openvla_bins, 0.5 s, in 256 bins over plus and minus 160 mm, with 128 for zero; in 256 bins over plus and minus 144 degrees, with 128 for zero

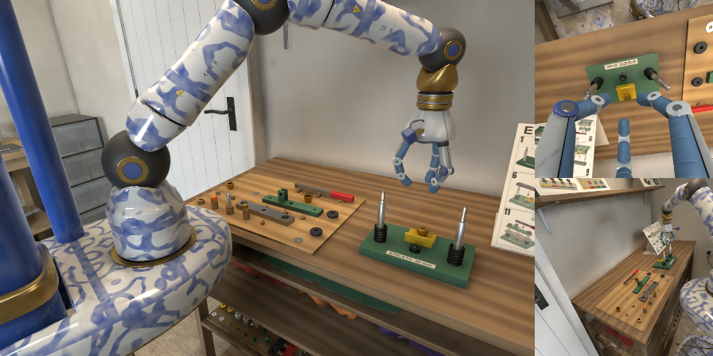R 323 5 657, 6 92 38, -21 -36 91, 42, tips 0 -29 147, 25 15 147, -25 15 146. Base. Camera 464, -6 -92 -38

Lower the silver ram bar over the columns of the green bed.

55 119 185 129 141 133 75 128 128 128 128 128 128 128 128 128 128 128 128
